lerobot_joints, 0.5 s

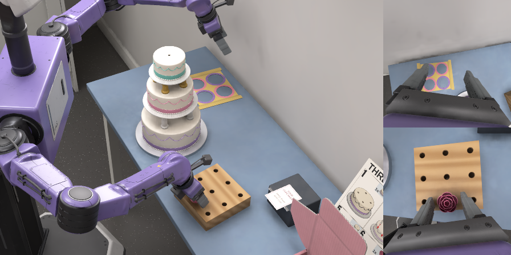R joints 99 47 65 106 71 55 -1, 542 -131 66, 28 30 -91, 72 -70 -1, 64. L joints 93 69 98 92 48 93 6, 608 422 236, 46 9 -88, 18 -98 0, 86. Torso joints 666. Base. Camera 594 -1313 1474, -4 72 -69, 100 6 1
{"right_j1.pos": 99.4, "right_j2.pos": 47.4, "right_j3.pos": 65.0, "right_j4.pos": 105.6, "right_j5.pos": 71.4, "right_j6.pos": 55.2, "right_j7.pos": -0.9, "right_grip.pos": 68, "left_j1.pos": 93.2, "left_j2.pos": 69.4, "left_j3.pos": 98.3, "left_j4.pos": 92.5, "left_j5.pos": 48.3, "left_j6.pos": 93.0, "left_j7.pos": 6.0, "left_grip.pos": 91, "t1.pos": 666.5, "forward.pos": 0.0, "left.pos": 0.0, "turn_left.pos": 0.0}

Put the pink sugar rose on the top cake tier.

{"right_j1.pos": 99.4, "right_j2.pos": 47.4, "right_j3.pos": 65.0, "right_j4.pos": 105.6, "right_j5.pos": 71.4, "right_j6.pos": 55.2, "right_j7.pos": -0.9, "right_grip.pos": 61, "left_j1.pos": 93.3, "left_j2.pos": 69.4, "left_j3.pos": 98.3, "left_j4.pos": 92.5, "left_j5.pos": 48.3, "left_j6.pos": 93.0, "left_j7.pos": 6.0, "left_grip.pos": 92, "t1.pos": 666.5, "forward.pos": 0.0, "left.pos": 0.0, "turn_left.pos": 0.0}
